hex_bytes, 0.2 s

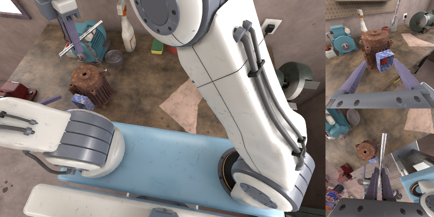R -244 320 351, -16 99 -5, 73 8 -68, 8. L -412 574 308, 59 40 70, 77 -3 -63, 80. Camera 726, -1 90 44, 100 1 0

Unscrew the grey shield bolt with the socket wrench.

81A8027E1870779A0EF2D7AE88180093F72C766000
